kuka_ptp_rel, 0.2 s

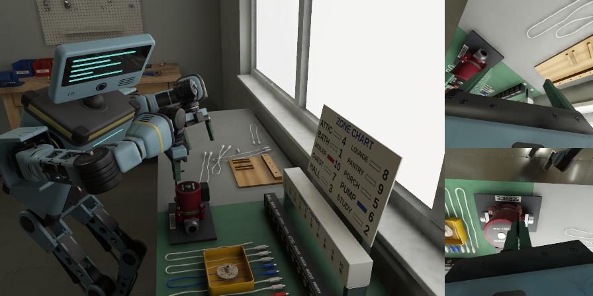R joints 129 18 -83 102 -81 98 -140, 453 -29 163, 0 0 -100, -71 71 0, 4. L joints 127 54 -73 129 91 -92 51, 446 192 199, 32 -15 -94, 42 91 0, 110. Torso joints 347. Base. Camera 997 -986 737, -33 85 -40, 94 35 -4

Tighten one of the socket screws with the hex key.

R: GRIP(0.3)
